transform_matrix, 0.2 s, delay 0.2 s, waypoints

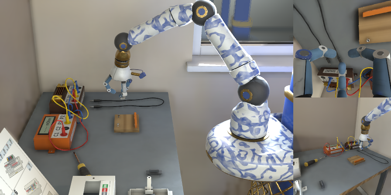R 496 -337 89, 6 -19 -98, 79 61 -7, 30, tips 0 -23 132, 20 11 133, -20 11 133. Base. Camera 757 1198 833, -22 -87 -44, -97 24 1
matrix: -0.606 0.793 0.059 0.496 0.774 0.605 -0.186 -0.337 -0.183 -0.067 -0.981 0.089; gripper: 0.030; thumb: 0.000 -0.023 0.132; index: 0.020 0.011 0.133; middle: -0.020 0.011 0.133
base: 0.000 0.000 0.000

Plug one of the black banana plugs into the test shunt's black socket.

matrix: -0.938 0.346 0.009 0.481 0.346 0.938 -0.020 -0.327 -0.015 -0.016 -1.000 0.055; gripper: 0.031; index: 0.020 0.012 0.133; middle: -0.020 0.011 0.132
base: 0.000 0.000 0.001
